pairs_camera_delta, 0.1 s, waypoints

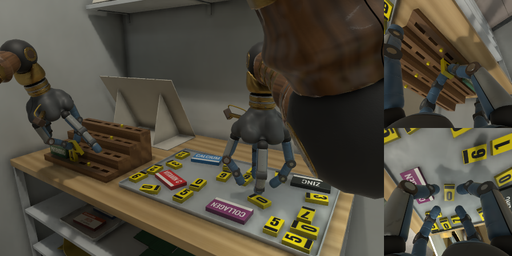R 159 125 660, 1 96 29, 99 4 -15, 57, tips 0 -38 179, 38 0 179, 0 38 179, -39 0 178. L -374 43 844, 22 79 57, -49 59 -64, 7, tips 0 13 178, 121 0 176, 0 -14 179, -127 0 173. Base. Camera 377, -2 -96 -28

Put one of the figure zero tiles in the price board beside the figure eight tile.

R: position x=+7 y=+14 z=-1 rotation rx=-0.1 ry=+1.5 rz=-0.1 grip=+1 index index_x=+0 index_y=+0 index_z=+0 middle middle_x=+0 middle_y=+0 middle_z=+0 ring ring_x=+0 ring_y=+0 ring_z=+0 | L: position x=+2 y=+21 z=+14 rotation rx=+0.1 ry=-0.1 rz=+0.7 grip=-7 thumb thumb_x=+0 thumb_y=-7 thumb_z=-4 index index_x=+0 index_y=+0 index_z=+0 middle middle_x=+0 middle_y=+9 middle_z=-5 ring ring_x=-3 ring_y=+0 ring_z=-2 | base forward=+0 left=-1 turn_left=+0.0
